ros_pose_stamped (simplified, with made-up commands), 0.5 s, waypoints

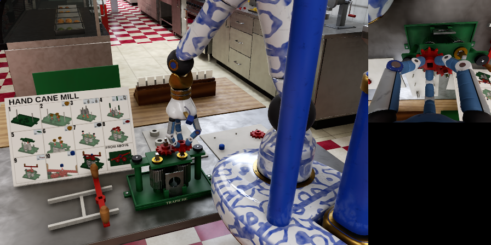R 339 141 179, 1 -1 -100, 74 67 0, 22, tips 0 -18 145, 17 10 145, -17 9 145. Base. Camera -417 630 689, 75 -49 -44, -55 -83 -1
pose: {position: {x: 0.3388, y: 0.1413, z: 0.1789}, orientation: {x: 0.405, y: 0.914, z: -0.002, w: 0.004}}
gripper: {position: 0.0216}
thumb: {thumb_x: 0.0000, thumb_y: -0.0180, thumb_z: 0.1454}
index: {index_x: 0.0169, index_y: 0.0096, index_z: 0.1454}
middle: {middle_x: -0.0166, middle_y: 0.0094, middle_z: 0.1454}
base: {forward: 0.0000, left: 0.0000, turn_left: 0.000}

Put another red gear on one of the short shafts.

pose: {position: {x: 0.3384, y: 0.1413, z: 0.1674}, orientation: {x: 0.409, y: 0.912, z: -0.002, w: 0.004}}
gripper: {position: 0.0067}
thumb: {thumb_x: 0.0000, thumb_y: -0.0024, thumb_z: 0.1380}
index: {index_x: -0.0027, index_y: -0.0018, index_z: 0.1339}
middle: {middle_x: 0.0029, middle_y: -0.0019, middle_z: 0.1340}
base: {forward: 0.0001, left: 0.0001, turn_left: 0.000}
